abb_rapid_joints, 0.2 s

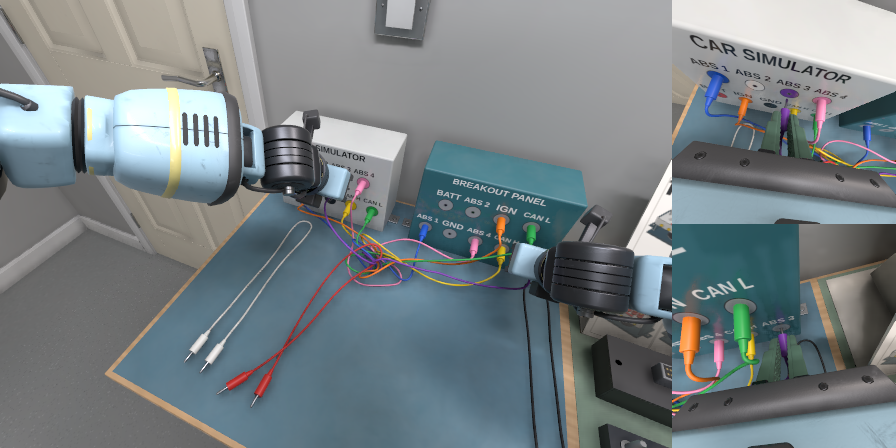R joints 110 62 -107 122 -149 75 99, 531 -343 64, 62 -27 -74, -40 -92 0, 11. L joints 128 14 -119 83 -117 40 67, 668 8 124, 61 -27 -74, -40 -92 0, 11. Torso joints 411. Base. Head 0 46. Camera 192 0 518, 70 0 -72, 0 -100 0
T_ROB_R: MoveAbsJ [110.2,61.9,-106.7,121.9,-148.6,75.0,98.7], vmax, fine, tool0;
T_ROB_R: g_MoveTo 10.8;
T_ROB_L: MoveAbsJ [128.0,13.7,-118.9,83.5,-117.0,39.5,67.5], vmax, fine, tool0;
T_ROB_L: g_MoveTo 10.8;
Set_torso [410.7];
Set_base [0.0,0.0,0.0];
Set_head [0.0,45.8];

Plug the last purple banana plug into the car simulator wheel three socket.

T_ROB_R: MoveAbsJ [110.1,61.9,-106.7,121.7,-148.5,74.8,98.6], vmax, fine, tool0;
T_ROB_R: g_MoveTo 0.0;
T_ROB_L: MoveAbsJ [127.8,13.6,-119.0,83.1,-116.9,39.4,67.3], vmax, fine, tool0;
T_ROB_L: g_MoveTo 0.0;
Set_base [0.1,0.0,0.0];
